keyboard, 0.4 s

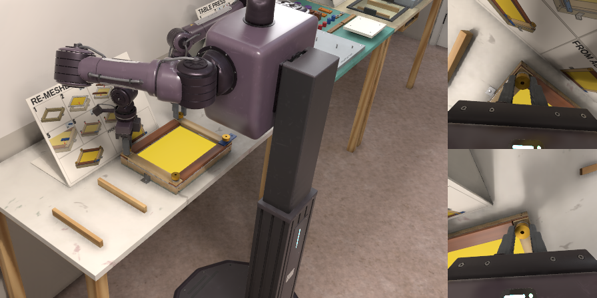R -88 1062 1584, 0 100 0, 74 0 67, 25. L -245 1063 1368, 0 100 -1, 4 1 100, 25. Base. Camera 1131, 4 61 79, 100 -7 0

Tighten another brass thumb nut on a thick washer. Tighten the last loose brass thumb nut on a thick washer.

R> e46 x25 L> e46 x25
